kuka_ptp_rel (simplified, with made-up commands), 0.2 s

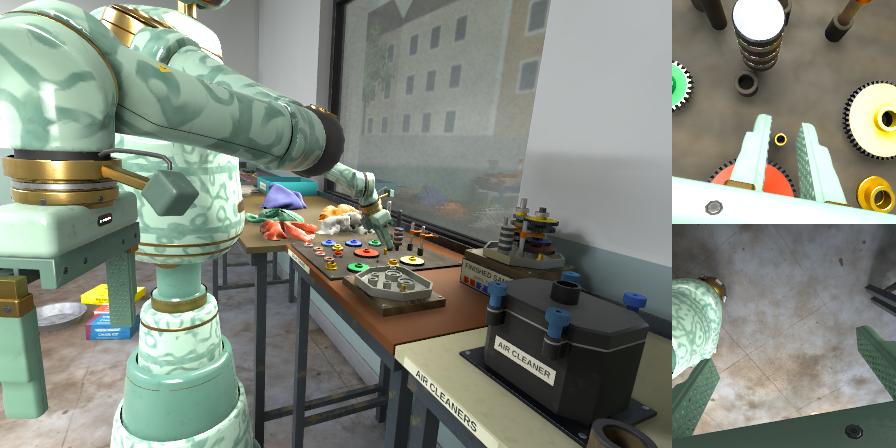R joints 70 14 97 117 67 123 6, 141 -580 165, 0 0 -100, 0 -100 0, 110. L joints 56 39 -79 87 55 -81 -76, 547 262 39, 46 19 -87, 37 -93 0, 22. Torso joints 442. Base. Camera 322 -858 338, 5 98 -21, 100 -4 6

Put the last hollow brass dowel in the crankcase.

L: PTP_REL {A1 -0.53, A2 -0.49, A3 -0.25, A4 -1.06, A5 -0.93, A6 1.08, A7 -0.20}
